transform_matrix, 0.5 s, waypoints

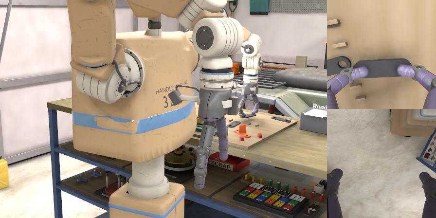R 308 -354 188, 0 0 -100, 0 100 0, 126, tips 0 -74 146, 0 74 147. L 160 639 30, -1 0 -100, 40 92 0, 43, tips 0 32 131, 0 -28 131. Base. Camera 511 -1039 469, -39 89 -24, 91 41 1
right matrix: -1.000 0.000 -0.001 0.308 0.000 1.000 0.000 -0.354 0.001 0.000 -1.000 0.188; gripper: 0.126; thumb: 0.000 -0.074 0.146; index: 0.000 0.074 0.147
left matrix: -0.915 0.402 -0.008 0.160 0.402 0.915 0.002 0.639 0.008 -0.002 -1.000 0.030; gripper: 0.043; thumb: 0.000 0.032 0.131; index: 0.000 -0.028 0.131
base: 0.000 0.000 0.000

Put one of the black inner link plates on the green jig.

right matrix: -1.000 0.000 0.000 0.309 0.000 1.000 0.000 -0.355 0.000 0.000 -1.000 0.188
left matrix: -0.916 0.401 -0.006 0.158 0.401 0.916 0.005 0.643 0.007 0.002 -1.000 0.012; gripper: 0.028; thumb: 0.000 0.028 0.130; index: 0.000 -0.021 0.128
